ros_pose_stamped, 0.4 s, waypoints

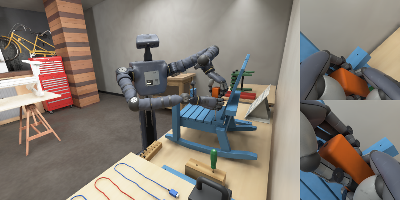R 542 287 353, -23 94 -24, 97 24 0, 10, tips 18 33 119, 23 60 118, 6 57 118, -12 58 116, -28 70 109. L 557 247 402, -1 -2 -100, -93 -36 1, 36, tips 13 -21 124, 23 -72 125, 5 -73 125, -12 -75 122, -28 -69 109. Base. Camera 1236 -391 664, -91 29 -30, 33 94 -7
right_pose: {position: {x: 0.5424, y: 0.2869, z: 0.3531}, orientation: {x: -0.485, y: -0.620, z: -0.380, w: 0.486}}
right_gripper: {position: 0.0100}
right_thumb: {thumb_x: 0.0184, thumb_y: 0.0331, thumb_z: 0.1189}
right_index: {index_x: 0.0235, index_y: 0.0596, index_z: 0.1179}
right_middle: {middle_x: 0.0059, middle_y: 0.0567, middle_z: 0.1177}
right_ring: {ring_x: -0.0120, ring_y: 0.0581, ring_z: 0.1159}
right_little: {little_x: -0.0281, little_y: 0.0702, little_z: 0.1094}
left_pose: {position: {x: 0.5567, y: 0.2469, z: 0.4020}, orientation: {x: 0.825, y: -0.565, z: 0.004, w: 0.011}}
left_gripper: {position: 0.0362}
left_thumb: {thumb_x: 0.0127, thumb_y: -0.0213, thumb_z: 0.1240}
left_index: {index_x: 0.0227, index_y: -0.0716, index_z: 0.1253}
left_middle: {middle_x: 0.0051, middle_y: -0.0733, middle_z: 0.1253}
left_ring: {ring_x: -0.0123, ring_y: -0.0747, ring_z: 0.1216}
left_little: {little_x: -0.0277, little_y: -0.0693, little_z: 0.1092}
base: {forward: 0.0000, left: 0.0000, turn_left: 0.000}

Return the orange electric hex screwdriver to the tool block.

right_pose: {position: {x: 0.5456, y: 0.2803, z: 0.3551}, orientation: {x: -0.487, y: -0.618, z: -0.381, w: 0.485}}
right_gripper: {position: 0.0464}
right_thumb: {thumb_x: 0.0159, thumb_y: 0.0104, thumb_z: 0.1235}
right_index: {index_x: 0.0240, index_y: 0.0829, index_z: 0.1242}
right_middle: {middle_x: 0.0055, middle_y: 0.0796, middle_z: 0.1238}
right_ring: {ring_x: -0.0120, ring_y: 0.0775, ring_z: 0.1200}
right_little: {little_x: -0.0281, little_y: 0.0869, little_z: 0.1094}
left_pose: {position: {x: 0.5556, y: 0.2498, z: 0.4033}, orientation: {x: 0.829, y: -0.559, z: 0.002, w: 0.009}}
left_gripper: {position: 0.0208}
left_thumb: {thumb_x: 0.0155, thumb_y: -0.0518, thumb_z: 0.1145}
left_index: {index_x: 0.0203, index_y: -0.0566, index_z: 0.1213}
left_middle: {middle_x: 0.0040, middle_y: -0.0625, middle_z: 0.1223}
left_ring: {ring_x: -0.0123, ring_y: -0.0697, ring_z: 0.1207}
left_little: {little_x: -0.0276, little_y: -0.0691, little_z: 0.1092}
